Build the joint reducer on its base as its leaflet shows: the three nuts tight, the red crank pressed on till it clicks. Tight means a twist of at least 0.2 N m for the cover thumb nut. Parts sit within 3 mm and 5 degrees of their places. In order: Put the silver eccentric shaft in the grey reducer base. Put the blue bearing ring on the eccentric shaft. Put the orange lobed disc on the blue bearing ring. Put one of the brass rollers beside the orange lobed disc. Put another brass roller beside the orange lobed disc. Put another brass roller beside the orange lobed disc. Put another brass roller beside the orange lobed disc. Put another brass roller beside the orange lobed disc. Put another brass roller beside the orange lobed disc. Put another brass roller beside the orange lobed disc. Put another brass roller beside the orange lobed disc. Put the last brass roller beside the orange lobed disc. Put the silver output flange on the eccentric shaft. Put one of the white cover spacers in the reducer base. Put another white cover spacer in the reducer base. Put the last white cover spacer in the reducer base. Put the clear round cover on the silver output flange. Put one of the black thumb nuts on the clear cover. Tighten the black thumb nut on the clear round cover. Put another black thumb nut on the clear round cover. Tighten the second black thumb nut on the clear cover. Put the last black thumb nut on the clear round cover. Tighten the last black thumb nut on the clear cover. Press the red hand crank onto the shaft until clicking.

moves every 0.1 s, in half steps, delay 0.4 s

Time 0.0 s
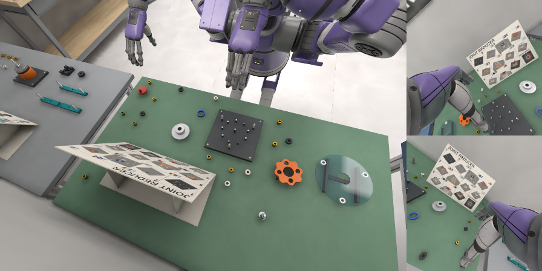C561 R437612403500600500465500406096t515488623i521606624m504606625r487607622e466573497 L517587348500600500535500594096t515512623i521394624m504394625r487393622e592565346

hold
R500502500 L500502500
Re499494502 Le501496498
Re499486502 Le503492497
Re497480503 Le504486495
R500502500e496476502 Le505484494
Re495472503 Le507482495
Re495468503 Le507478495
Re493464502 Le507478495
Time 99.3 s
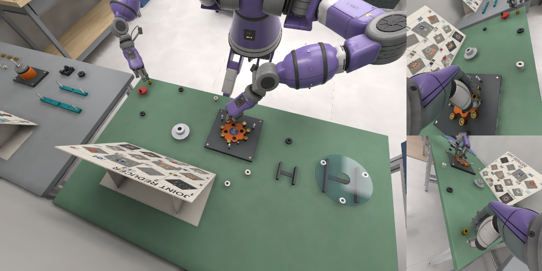C561 R413661425500600500541500409025t515527624i524567626m506567625r490540566e428577503 L523659357511599509593486533007t515465624i524443625m506442625r490457556e610581359

hold
hold
hold
L500502500499500502500
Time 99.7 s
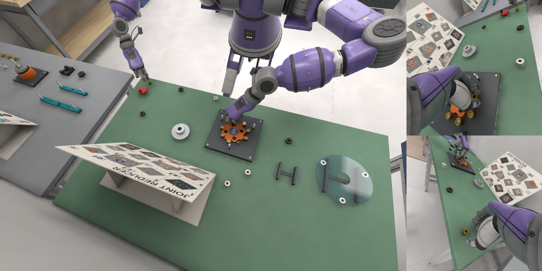C561 R413660425500600500541500409025t515527624i524567626m506567625r490540566e428577503 L523662357511599509593486533007t515465624i524443625m506442625r490457556e610583359

R503502500 L500506500496500502500t501491498i499504499m500504498
R511514496 L503506503491500508500t500497499i500501499m500501499
R519528493t500502500i500497500m500498500 L503506503488502514500t500501500i500499500m500499500
R517536493t500504500i500494500m500495500 L503504503491500511500i500498500m500498500
R507538498t500504500 L502500501496500505500t500501499i500498500m500498500
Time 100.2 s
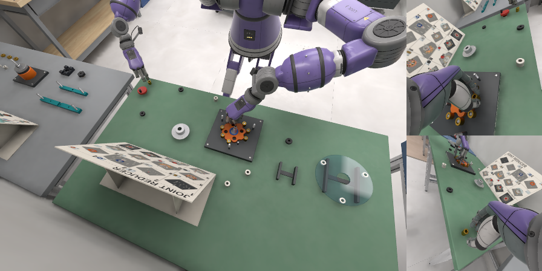C561 R413661425500600500541500409025t515527624i524567626m506567625r490540566e428577503 L523662357511599508593487533008t515465624i524443625m506443625r490457556e610583359

R500526500t500504500i500494500m500495500 L500498500t500502499i500497500m500497500
Rt500503500i500494500m500495500 L500494500t500504500i500496500m500496500
Rt500503500i500494500m500495500 L503478500
Rt500504500i500494499m500495500 L510462498500498500500i500496500m500495500r500501504e515470507
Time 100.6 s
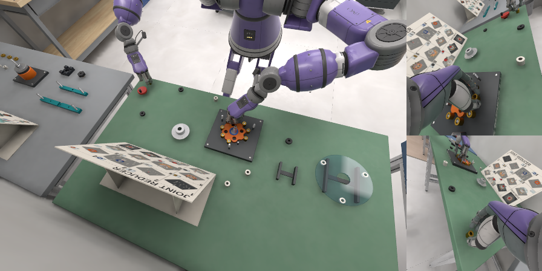C561 R416666424500600500541500409019t515529624i524563626m506564625r490540566e427578502 L523663357504600501594496534011t515468624i524442625m506441625r490457556e614586360

Rt500501500i500498499m500499500 L532456493500488500500t500507500i500491500m500491500r500501505
Rt500507498i499496499m500498499r500500499 L556458490499480502500t500513500i500486500m500487500r500501505
Rt501514495i498494498m500495497r500500497 L580466487500474503500t500514500i500486500m500486500r500501505
Rt502518494i498492497m499493496 L590474485500470503500m500491500r500501505
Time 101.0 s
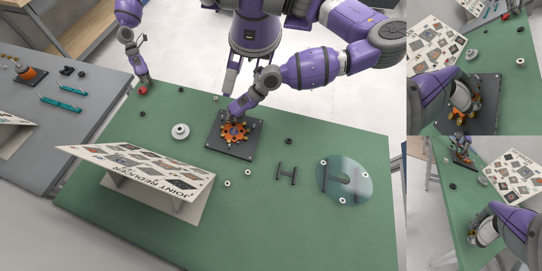C561 R416669424500600500541500409011t515532624i524557626m506559625r490540566e426580501 L523660357504600501594496533019t515471624i524438625m506437625r490457556e615585360

Rt502516494m499492496r500500497 L587478485499470502500
Rt502516495i498490497m499491496r500500497 L574482488499476502500e566508555
Ri498492497 L558488492499482502500r500500501e550504546
Rr500500497 L542492494499486502500
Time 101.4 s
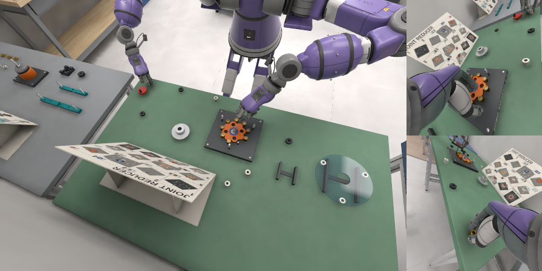C561 R416669424500600500541500409008t515534624i524556626m507558625r490540564e426580501 L537652355502600501588498548046t515483624i524423625m506422625r490459563e627582367

L522496496
Rm500490496r500501497 L507500498
hold
hold
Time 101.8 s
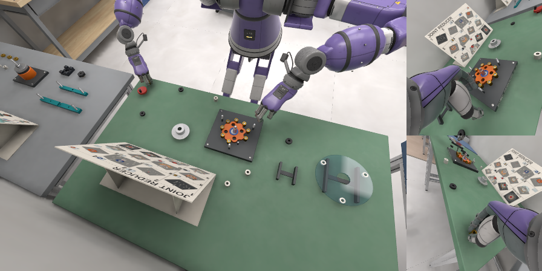C561 R416668424500600500541500409005t516535624i523553625m505558625r490540561e426580501 L551648353500600500579500562051t515486624i524421625m506420625r490460566e642584379

R505482497t500515494r500501498
R512464489
R532460472
R553468454
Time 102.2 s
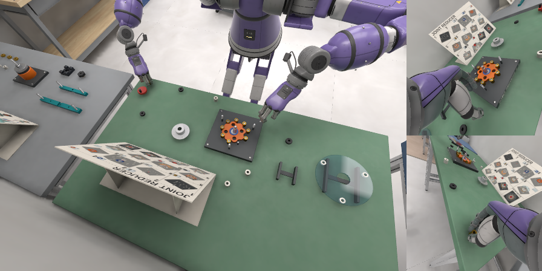C561 R416669424500600500541500409006t516535624i523554625m506558625r490541558e426579501 L553648352500600500577500563051t515486624i524421625m506420625r490460566e645585381

R571478440498498499500
R579484431
R583488429498500499500
R583492429
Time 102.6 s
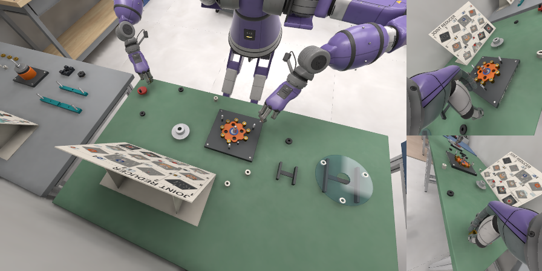C561 R421662420500600500541500409006t515535624i523554625m506558626r490542556e427577502 L553648352500600500577500563051t515486624i524421625m506420625r490460566e645585381

R584492427
R581492428498500499500
R584492424497500497500
R581492428
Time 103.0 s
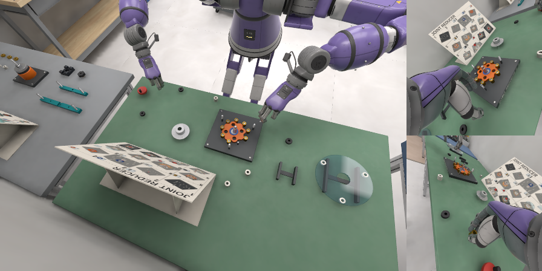C561 R438659405501600499542499409006t515535623i523554625m506558626r490542556e424581496 L553648352500600500577500563051t515486624i524421625m506420625r490460566e645585381

R584490427e501586411
R584492427
R583492429497500500500
R584492427
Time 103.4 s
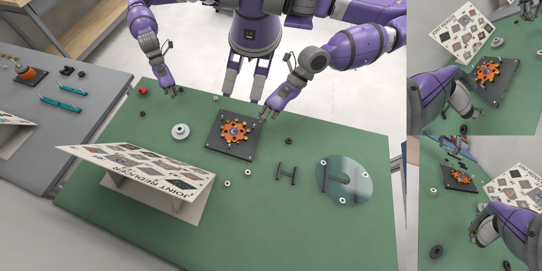C561 R456657390502600498542498409006t515535623i523554625m506558626r490542556e420598483 L553648352500600500577500563051t515486624i524421625m506420625r490460566e645585381

R584492427
R583492429498500499500
R580492429i499494498m500489495r500501500
R584492427498500499500e552520400
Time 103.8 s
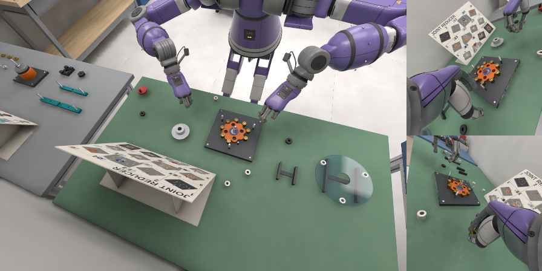C561 R473655374502600498542497409006t515535623i523554625m506558626r490542556e422615463 L553648352500600500577500563051t515486624i524421625m506420625r490460566e645585381

R584492427
R583492429497500500500
R583492429496500499500
R581494430
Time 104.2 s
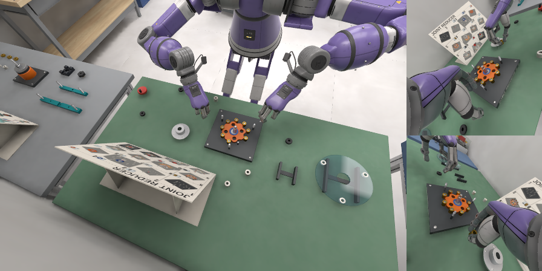C561 R491654359503600497542497409006t515535623i524554625m506558626r490543556e431625440 L553648352500600500577500563051t515486624i524421625m506420625r490460566e645585381

R575500435
R564508444498500499500
R551516457
R535522469
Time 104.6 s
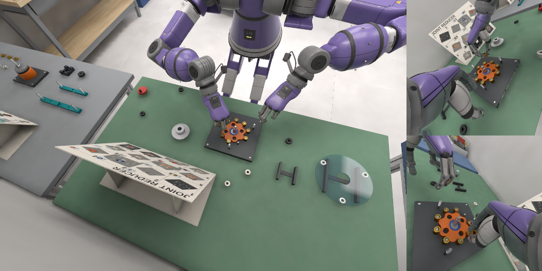C561 R509652343503600496542495409006t515535623i524554625m506558626r490543556e445627420 L553648352500600500577500563051t515486624i524421625m506420625r490460566e645585381

R517526483
R504528495
R498530499
R497528500
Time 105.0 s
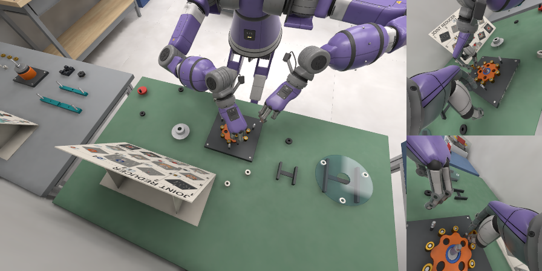C561 R522654333503600496542495409006t515535623i524554625m506558626r490543556e458627409 L553648352500600500577500563051t515486624i524421625m506420625r490460566e645585381

R499516502t500515496m499489494
hold
hold
hold
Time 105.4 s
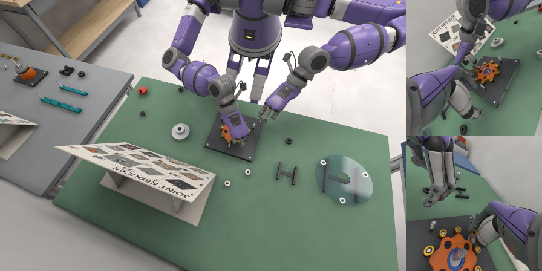C561 R523660331504600496541495409006t515535623i524554625m506558626r490543556e461630408 L553648352500600500577500563051t515486624i524421625m506420625r490460566e645585381

R498504499e497494497
R500508497503500503500t500511496i499496498m500492496
R501508496510500506500t500504499i500499500m500497499
R502506494515500510500t500499500i500501500m500501500
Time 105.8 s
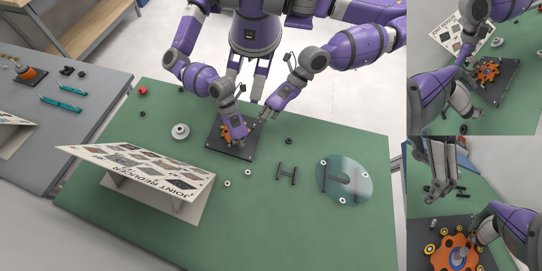C561 R523661331504600495542494409006t515535624i524554625m505558625r490543556e461631409 L553648352500600500577500563051t515486624i524421625m506420625r490460566e645585381

R501504496512500508500t500499500i500501500m500501500
Rt500498500i500502500m500502500
R500500500t500498500i500503500m500502500
R500494500t499494500i500507500m500506500r500499502
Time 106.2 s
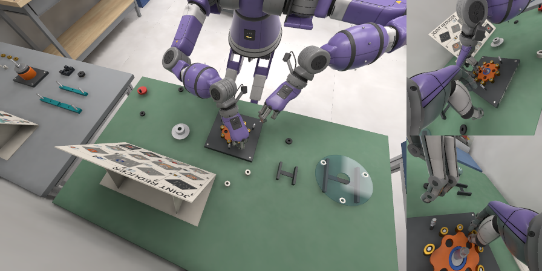C561 R523663331502600499542498409007t515534624i524554625m505558625r490543556e462629408 L553648352500600500577500563051t515486624i524421625m506420625r490460566e645585381

R500478500t499494500i500509500m500505500r500499505
R498460506t500498500i500505500m501501500r500497506
R487452521500494500500t500496500i500507500m501504500r500498506
R473452540500486500500m501504500r500499505 L497500500
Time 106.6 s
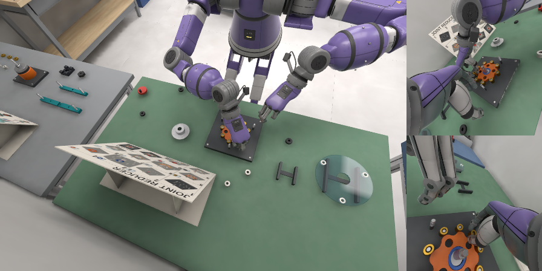C561 R523663331498600504542505409011t516532624i524557626m505560625r490543556e464627405 L553648352500600500577500563051t515486624i524421625m506420625r490460566e645585381

R458464561498480499500t500497500 L477502499
R448474579498476499500t500499500m500502500r500500502 L454504498
R440486588500472500500 L432506496
R438494590500470500500 L415506495
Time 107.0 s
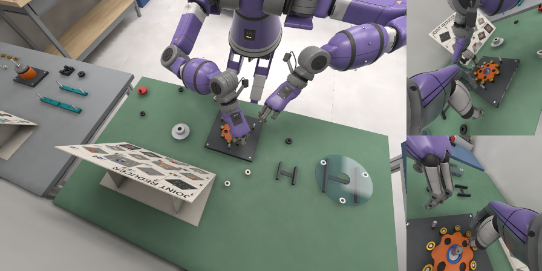C561 R521655334498600504544504410024t515527624i524566625m506565625r490540563e462625405 L553648352500600500577500563051t515486624i524421625m506420625r490460566e645585381

R440498591501472498500 L400508496e393484431
R439496592501472498500 L390510495e386488436
R439496592501470498500 L388510495e380496446
R440498591501470498500e440478591 L388512495e382504456
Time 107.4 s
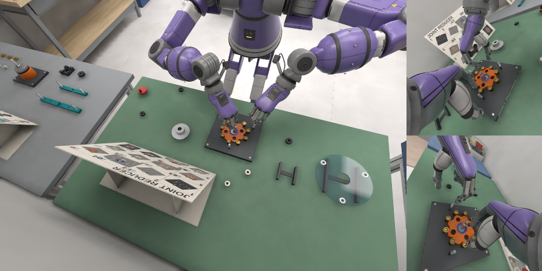C561 R510650350498600501560503420029t515525624i524569625m506569625r490540566e448625415 L542649351500600500577500563051t515486624i524421625m506420625r490460566e637583374

R441498589501470498500 L390510495e387508468
R441494589501472498500 L390508495e385506480
R443498588501472498500 L390510495
R444496583500474497500 L389508494
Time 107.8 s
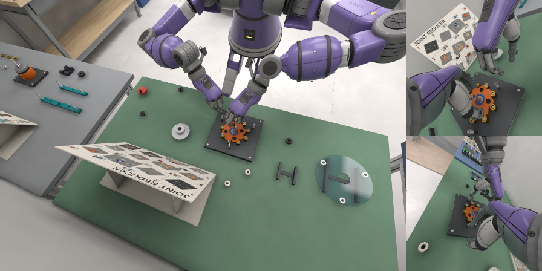C561 R497649369498600500575502434029t515525624i524569625m506569625r490540566e433624433 L519651350500600500577500563051t515486624i524421625m506420625r490460566e614581360

R450500576501476498500 L392514496
R456496563501480498500 L395510493e399516510
R467498548501484498500 L407510494e410512515
R474498536501488498500 L420508494
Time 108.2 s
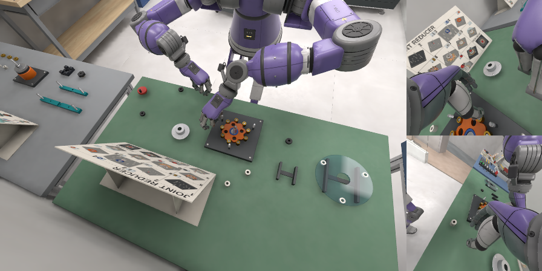C561 R487648386499600500586501449029t515525624i524569625m506569625r490540566e423616454 L498652349500600500577500563051t515486624i524421625m506420625r490460566e589582355

R487498521 L439504494
L457504495
R500502500 L479502497
hold
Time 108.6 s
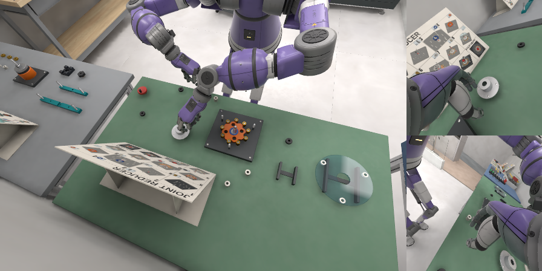C561 R477648400500600499593500463029t515525624i524569625m506569625r490540566e420608470 L474655348500600501577499563051t515486624i524421625m506420625r490460566e568586357

hold
hold
hold
L490508499
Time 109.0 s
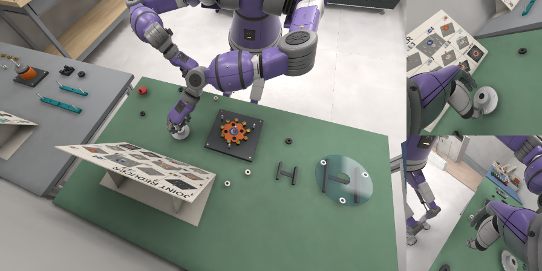C561 R476648402500600500594500465029t515525624i524569625m506569625r490540566e420606473 L466656348500600500577500563051t515486624i524421625m506420625r490460566e558588360

L480518501
L482528503
L490534502t500497500i500502500m500503500
L497532500t500495500i500505500m500505500
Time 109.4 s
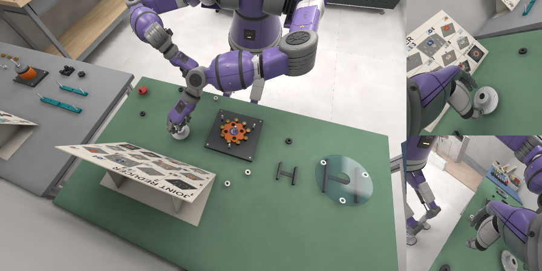C561 R476648402500600500594500465029t515525624i524569625m506569625r490540566e420606473 L466656348500600500577500563051t515486624i524421625m506420625r490460566e559588360

L500526500e495508503
Lt500496500i500504500m500505500e496502502
L500504500t500496500i500504500m500505500
Li500504500m500505500
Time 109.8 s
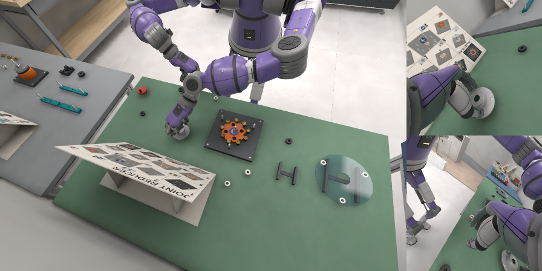C561 R476648402500600500594500465029t515525624i524569625m506569625r490540566e420606473 L463662348500600500577500563049t515485624i524422625m506422625r490460566e555592361

Lt500497500i500504500m500502500
Lt500501500i500504500m500499500
Lt500497500i499500500m500502500
Lt501489498i499504499m500506498r500500498
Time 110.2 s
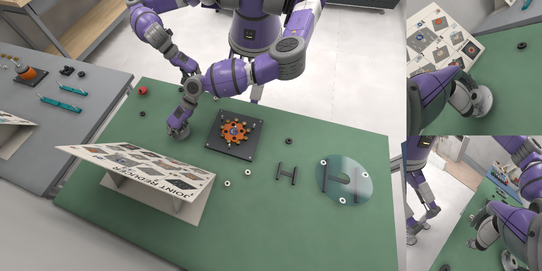C561 R476648402500600500594500465029t515525624i524569625m506569625r490540566e420606473 L463665348500600500577500563039t515481624i524427625m506427625r490460566e554594361

Lt501484497i499506499m500508498r500500497
hold
Lt501485497i499507499m500508498r500500497
L500496500t501484497i499508499m499509498r500500497
L504482498i499508498
L513464498t501483496r500500497
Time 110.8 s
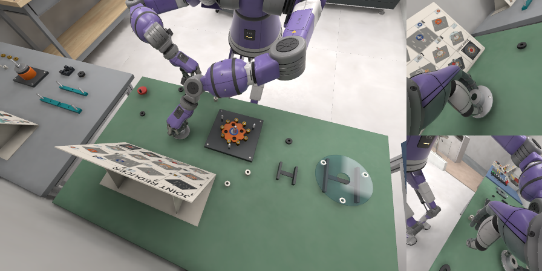C561 R476648402500600500594500465029t515525624i524569625m506569625r490540566e420606473 L463665348500600500577500563034t515478624i524429625m506429625r490460564e554594361

L534454498500504500500t501482496i499509498m500510497
L559456496501510498500t501480495r500499497
L579460494501512498500t501479495i499510498m500511496e583460477
L593464493500514500500r500499498e598462479
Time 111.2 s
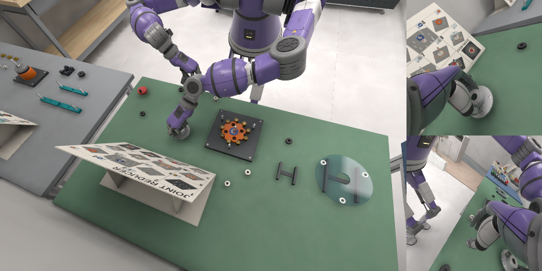C561 R476648402500600500594500465029t515525624i524569625m506569625r490540566e420606473 L463664348500600500577500563033t515478624i524430625m506430626r490459561e555593361

L599470493500514500500r500499498e605468485
L602474493501516498500t501479494
L603470491501516498500
L603474494501516498500
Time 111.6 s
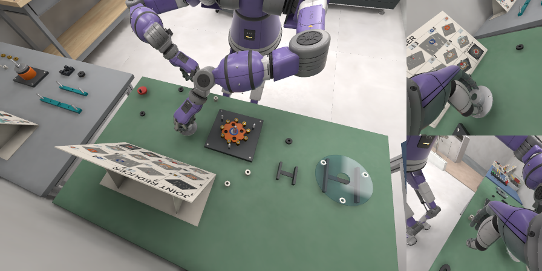C561 R476648402500600500594500465029t515525624i524569625m506569625r490540566e420606473 L474654347500600500581500559033t515478624i524430625m506430626r490459558e567586357

L596478493501514498500e600480515
L594484492501514498500e598484521
L579496494501512498500e580494521
L566508497501510498500
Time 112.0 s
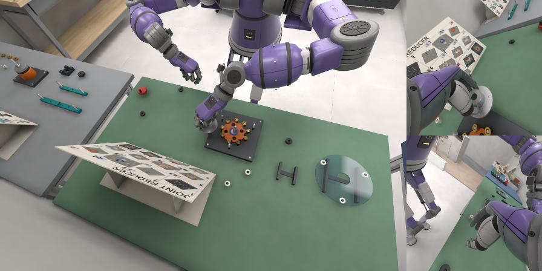C561 R476648402500600500594500465029t515525624i524569625m506569625r490540566e420606473 L496648346500600499587501550032t515478624i524431625m506430625r490458556e590581355

L542520497501506498500
L517526499
L503520500
L500506500
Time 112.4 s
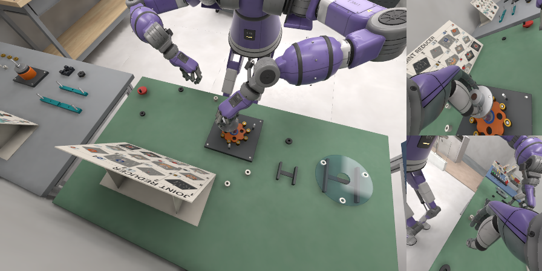C561 R476648402500600500594500465029t515525624i524569625m506569625r490540566e420606473 L515645344500600500591501541032t515478624i524431625m506430625r490458556e610578359

hold
hold
R518510492500502500500 L501508498500502500500
R537520482500508500500 L501516498
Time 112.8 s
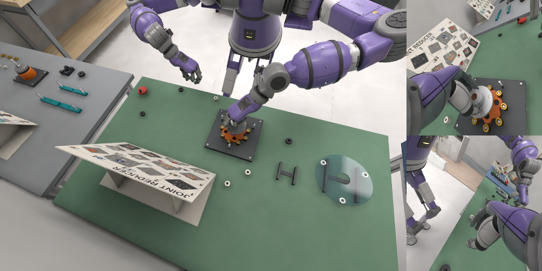C561 R476648402500600500594500465029t515525624i524569625m506569625r490540566e420606473 L520649344500600500592500538032t515478624i524431625m506430625r490458556e615581361

R557530470500512500500 L501524498
R567536465500514500500 L500528500
R570536465499516502500 L500530500
R563532467497514500500 L500528500
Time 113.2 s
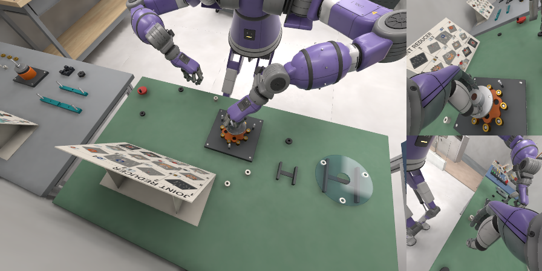C561 R478649401500600500593500463029t515525624i524569625m506569625r490540566e420607472 L521651344500600500593500538032t515478624i524431625m506430625r490458556e615581361

R552526474498512499500 L500526500
R537520482500508500500 L500526500
R521510491500504500500 L500516500
hold
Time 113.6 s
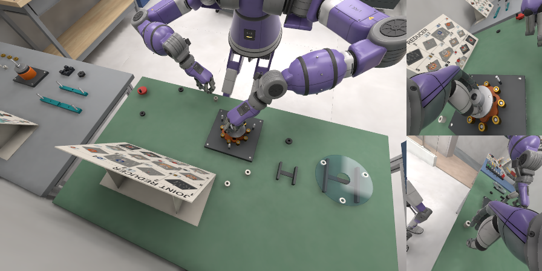C561 R492656394499600500589501454029t515525624i524569625m506569625r490540566e423618461 L521657344500600500593500537032t515478624i524431625m506430626r490458556e614584360

L501510498i498508498m501509498r499499500
hold
hold
hold
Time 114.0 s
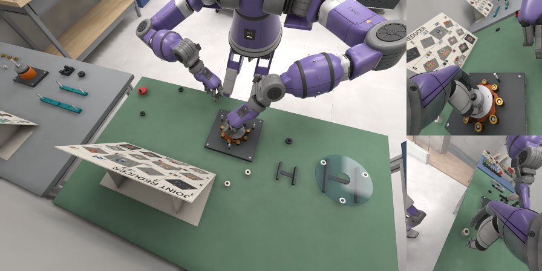C561 R499660391500600500586500449029t515525624i524569625m506569625r490540566e427625454 L520659344500600500593500537032t515479624i524432625m506431624r490458556e614587360

R497500497
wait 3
L501506498
L501504498
L500504497
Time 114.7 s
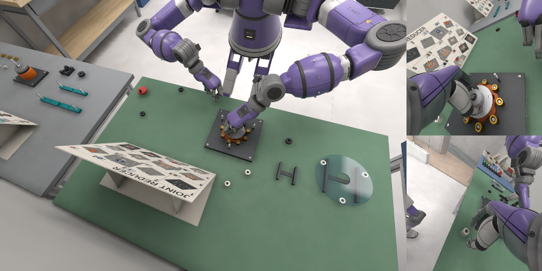C561 R498660391500600500586500449029t515525624i524569625m506569625r490540566e427625454 L520659344500600500593500538033t515479624i524432625m507431625r489457556e614587360

L501504496
L503504497
L504504498
L504504501e500494500
hold
L500504503
L499504502
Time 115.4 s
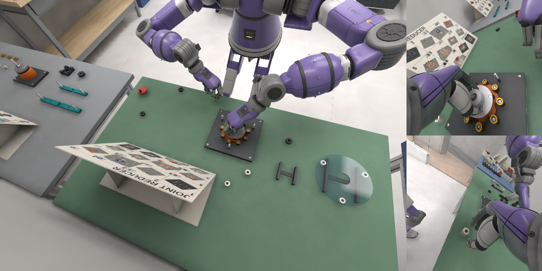C561 R498660391500600500586500449029t515525624i524569625m506569625r490540566e427625454 L520659344500600500593500537033t515479624i524432625m507431625r489457556e614587360

L497504500
L498506499
R498502499 L498508499
L501510498
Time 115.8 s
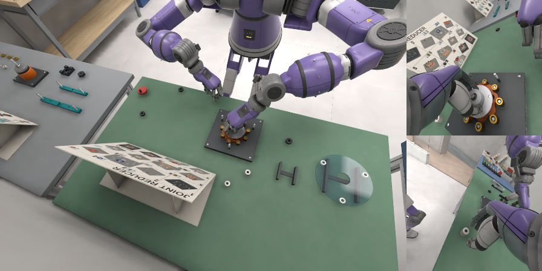C561 R498660390500600500586500449029t515525624i524569625m506569625r490540566e427625454 L521659344500600500593500538033t515478624i524431625m507431625r489457556e614586360

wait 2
L501506498
L501504498
L501504496
L500504494
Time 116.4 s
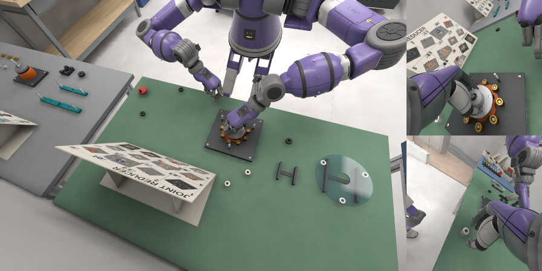C561 R498660390500600500586500449029t515525624i524569625m506569625r490540566e427625454 L520659344500600500593501537033t515479624i524432625m507431625r489457556e613586360

L502504494
L505504497
L507504501
L505504504
L500504506
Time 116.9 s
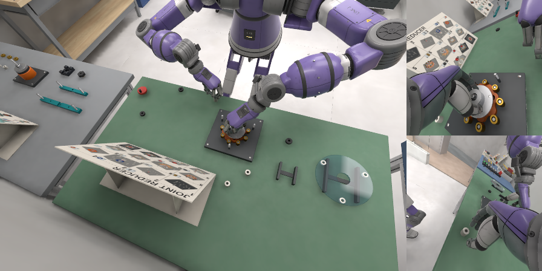C561 R498660390500600500586500449029t515525624i524569625m506569625r490540566e427625454 L520659344500600500593500537033t515479624i524432625m507431625r489457556e613586360

L496504505
L494504500
L495504496
L500502497
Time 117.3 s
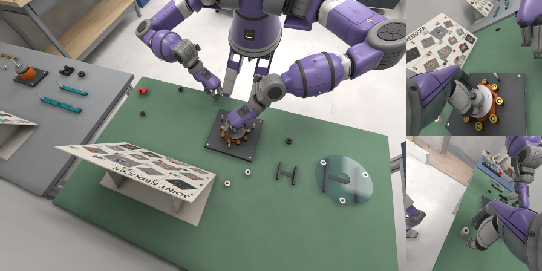C561 R498660390500600500586500449029t515525624i524569625m506569625r490540566e427625454 L521659344500600500593500537033t515478624i524431625m507430625r489457556e614586360

L503504500
L503504500
hold
Lt503479495i498510497m499511496
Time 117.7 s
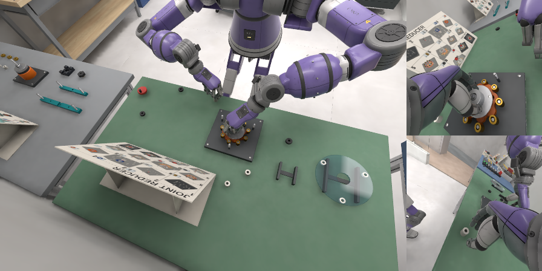C561 R498660390500600500586500449029t515525624i524569625m506569625r490540566e427625454 L520660344500600500593500538033t514478624i524431625m507430626r489457556e613587359

hold
Lt502484497i499508498m499508497
Lt500495499i500503499m500503499
R502502501 L500502500t499501500i500499500m501499500
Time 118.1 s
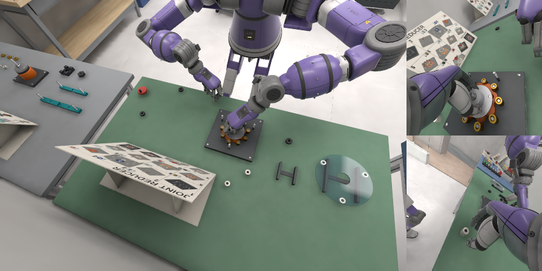C561 R498660390500600500586500449029t515525624i524569625m506569625r490540566e427625454 L521661344500600500593500537033t514478624i524431625m507430626r489457556e613587359

R510508504 Lm501498500
R520516504 L500500500t500502500i500498500m501498500
R516524503 L500498500t500502500i500498500m500498500
R509530502t500504500i500497500m500497500 L501494498t500505500i500493500m500494500r500501502
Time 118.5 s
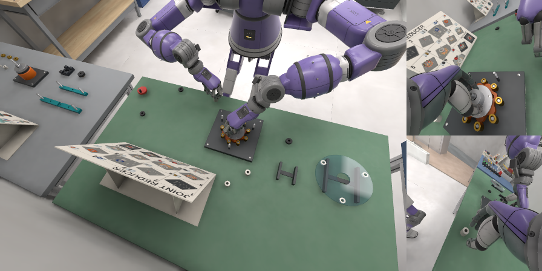C561 R498660390500600500586500449029t515525624i524569625m506569625r490540566e427625454 L521661344500600500593500538034t514479624i524430625m506429626r489457556e613587360

R504532501t500506500i500495500m500495500 L500480500t501505500m500494500r500501505
R502526501i500495500m500495500 L503466497t501496500i499503500m500505499r501503510
R500514500t500505500i500494500m500494500 L511460481500494500500i499505500m500506499
Rt500504500i500494500m500494500 L523464464500488500500e521476510
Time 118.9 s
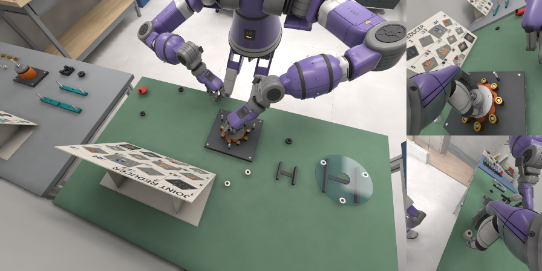C561 R501663391500600500586500449029t515525624i524569625m506569625r490540566e428627453 L521661344500600500593500538038t514481624i524428625m507427626r489457556e613587359

Rt500504500i500494500m500494500 L536468444500482500500t500496500i500504500m500503500e522482511
R500500500t500501499i499499499m500499499e497494500 L545476430500480500500t500499500i500501500m500501500e524488512
Rt501508497i499497498m500497498r500500499e497494500 L547484424500478500500t500494499i500503499m499503499r500500499
Rt502515495i498495498m499495497r500500497 L546488423500478500500t500501500i501500500m499500500r499500500
